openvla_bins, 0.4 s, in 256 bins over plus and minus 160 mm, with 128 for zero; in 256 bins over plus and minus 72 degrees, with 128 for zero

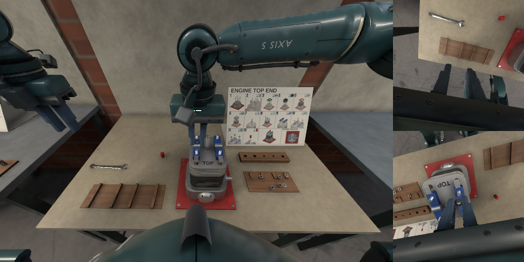R 2 23 349, -1 75 66, -100 -1 0, 14. L -332 -12 336, 0 76 65, 100 -1 0, 29. Base. Head 0 41. Camera 528, 0 -75 -66

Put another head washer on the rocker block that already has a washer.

127 132 131 128 128 128 0 128 128 128 128 128 128 67 128 128 128 128 128
